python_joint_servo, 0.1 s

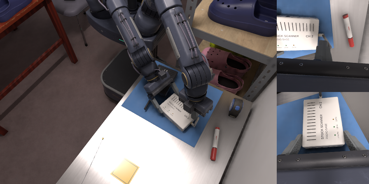R joints -61 88 -10 40 27 26 145, 414 485 851, 19 71 -68, 97 -25 0, 99. L joints 10 36 -49 70 9 58 -65, 446 604 910, 5 20 -98, 25 95 20, 0. Torso joints 448. Camera 830 634 1654, -42 -31 -86, -54 84 -4
right.servo_j([-1.072, 1.533, -0.178, 0.694, 0.467, 0.462, 2.525])
right.gripper.move(0.099)
left.servo_j([0.171, 0.630, -0.857, 1.222, 0.156, 1.012, -1.129])
left.gripper.move(0.000)
torso.move(0.448)

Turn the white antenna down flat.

right.servo_j([-1.070, 1.534, -0.174, 0.695, 0.469, 0.458, 2.520])
right.gripper.move(0.090)
left.servo_j([0.233, 0.661, -0.833, 1.144, 0.177, 1.044, -1.152])
